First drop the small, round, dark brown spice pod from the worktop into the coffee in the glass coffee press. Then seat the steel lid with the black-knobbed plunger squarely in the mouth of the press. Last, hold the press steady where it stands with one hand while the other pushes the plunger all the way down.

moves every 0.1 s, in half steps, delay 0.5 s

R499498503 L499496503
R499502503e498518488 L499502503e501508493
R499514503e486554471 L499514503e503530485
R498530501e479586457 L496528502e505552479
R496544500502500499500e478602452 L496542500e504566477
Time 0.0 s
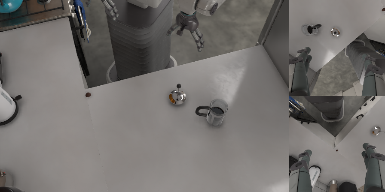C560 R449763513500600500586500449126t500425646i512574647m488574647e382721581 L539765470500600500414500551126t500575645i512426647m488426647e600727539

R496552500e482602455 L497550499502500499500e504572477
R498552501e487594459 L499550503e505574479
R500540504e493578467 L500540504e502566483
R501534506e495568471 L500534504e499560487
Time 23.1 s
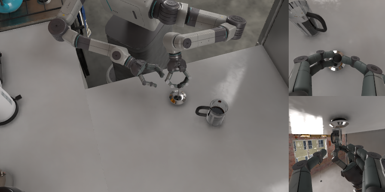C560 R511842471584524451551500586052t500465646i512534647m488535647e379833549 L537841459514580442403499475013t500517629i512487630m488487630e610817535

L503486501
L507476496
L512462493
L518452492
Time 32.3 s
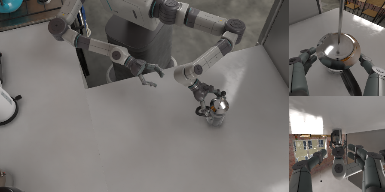C560 R511842471584524451551500586052t500465646i512534647m488535647e379832549 L580843431568562460449501414105t500562645i512440647m488440647e606812523

L508498498i500504500m500505500
L506498499i500505500m500505500
Li500505500m500505500
Lt500499500i500505500m500505500
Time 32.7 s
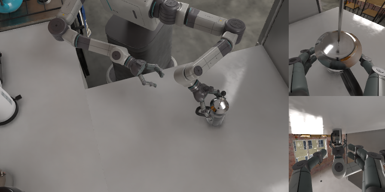C560 R511842471584524451551500586052t500465646i512534647m488535647e379832549 L580844431568562460449500414103t500561645i512440647m488441646e606812523

Lt500498500i500505500m500506500
Lt500497500i500505500m500506500
L501496502t500496500i500505500m500505500
Lt500496500i500505500m500505498
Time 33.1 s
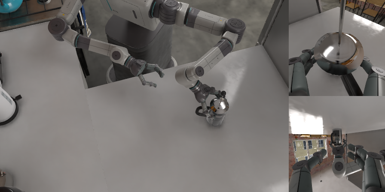C560 R511842471584524451551500586052t500465646i512534647m488535647e379832549 L582845430568562460449501414091t500555645i512446647m488447646e606812524

Lt500496500i500505499m500505496
Lt500501500i500505497m500501500
Li500505495m500500502
Lt500495501i500503501m500506500
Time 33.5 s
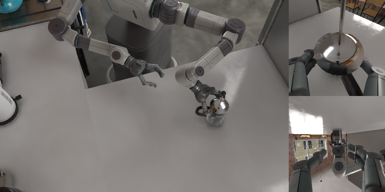C560 R511842471584524451551500586052t500465646i512534647m488535647e379832549 L582845430568562460449501414084t500553645i512451647m488453646e606812524

Lt500485500i500508502m500512498
Lt500477499i500513502m500516497
Lt500476498i500515499m500517497
L498494505i500516497m500519496
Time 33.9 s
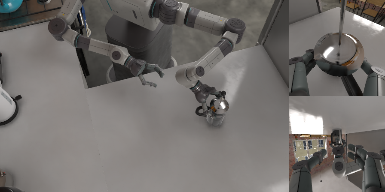C560 R511842471584524451551500586052t500465646i512534647m488535647e379832549 L582845430568562460449501414080t500552645i512456645m488455645e606812524

L495492507500502500500
L490490510500506500500
L483490514498510501500
L476492518498516501500
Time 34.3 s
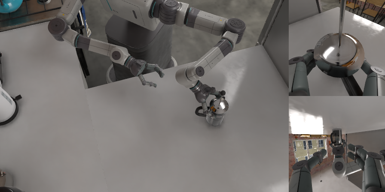C560 R511842471584524451551500586052t500465646i512534647m488535647e379832549 L582845430568562460449501414076t500550645i512458646m488456645e606812524

L469492522500520500500e507510517
L463494527500524500500
L459494529500528500500
L457494530500528500500
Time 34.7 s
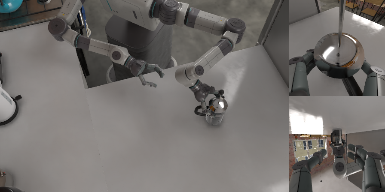C560 R511842471584524451551500586052t500465646i512534647m488535647e379832549 L580844431566562457445500416075t500549645i512458645m488456644e607812525

L457492530500528500500
L461494528498526501500
L466494525498524501500
L475494521500518500500
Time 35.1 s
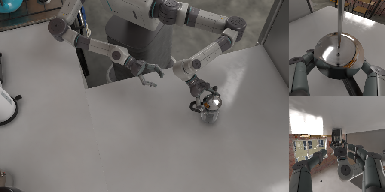C560 R511842471584524451551500586052t500465646i512534647m488535647e379833549 L574844435559562448434500425075t500549645i512458645m488456644e608814529

L479496516500514500500e500508509
L485498510500508500500
L492498507500504500500
hold
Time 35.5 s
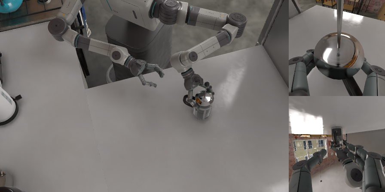C560 R511842471584524451551500586052t500465646i512534647m488535647e379832549 L565844440548561438421500439075t500549645i512458645m488456644e610814535

hold
hold
hold
hold
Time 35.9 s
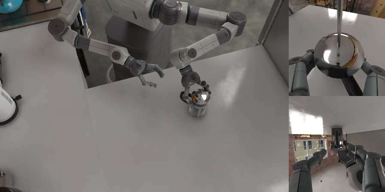C560 R511842471584524451551500586052t500465646i512534647m488535647e379833549 L561845442543562434416501446075t500549645i512458645m488456644e611816539

R510500497t500503500i500497500m500497500 Lt500483499i500511498m500514498
R520502491t500505500i500495500m500495500 Lt500494500i500504500m500505500
R533506486t500505500i500495500m500495500 Lt500501500i500500501m500500501
R538508482t500505500i500495500m500495500 Lt500501500i500499501m500499502
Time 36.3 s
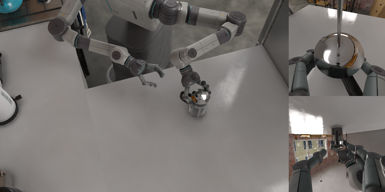C560 R511842471584524451551500586052t500465646i512534647m488535647e379833549 L562845442543562434416501446075t500549645i512458645m488456644e611816539

R543510479i500498500m500498500 Lt500502500i500499501m500499502
R544510476t500510497i500492498m500492498 L498494505t500502500i500498501m500498502
R546512475t500503500i500498500m500498500 L498484505t500505500i500493500m500494501
R547510477t500508498i500493499m500493499 L499470503t500509500i500489500m500490501
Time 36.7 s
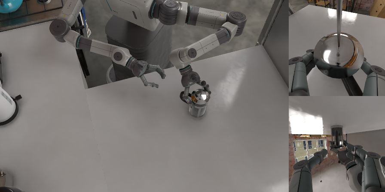C560 R513843470584524451551500586046t500468646i512532647m488532647e381833548 L561845442543562434416501446077t500550645i512457645m488456644e611816539

R545510478t500496501i500501501m500501501 L499456503502502499500t500506500
R542508477 L499446503504502498500t500501500
R537506480 L498448501510508490500
R534506483 L499452498518512483500
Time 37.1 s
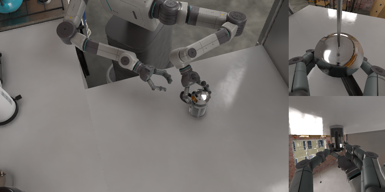C560 R523845465584524451551500586033t500475645i512526646m488526646e391834544 L561844443543562434416501446082t500553645i512454647m488453646e611816539

R526506486 L502462492519512480500i500499500
R521504488 L504470486517510481500
R518500492 L504484491510506490500
R513500495 L502492499
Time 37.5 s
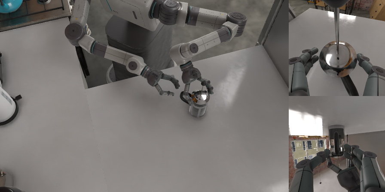C560 R532848459584524451551500586034t500474645i512525647m488525647e402835542 L561835443542562434415503447097t500559645i512445647m488444647e611815538

hold
R501498502
hold
hold
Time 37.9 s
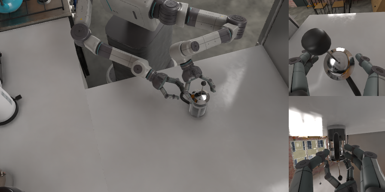C560 R538850456584524451551500586036t500473645i512526647m488526647e410834540 L562829440545565439412520456096t500557645i512444647m488444647e609813531

R502496504t500502500i500497500m500497500 Lt500497500i500502500m500502500
Rt500505500i500495500m500495500 L499494503t500491500i500508500m500507500
R503496501i500495500m500495500 Lt500488500i500512500m500511500
Rt500505500i500495500m500495500 L499494503i500512498m500511499
